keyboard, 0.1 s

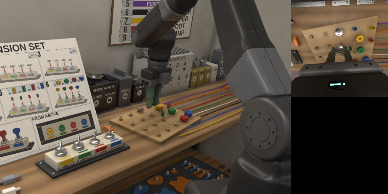R 73 425 1115, 0 100 0, 64 0 77, 26. Base. Camera 492, 4 34 94, 99 -11 0

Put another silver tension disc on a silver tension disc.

> a8 r10 s13 x12
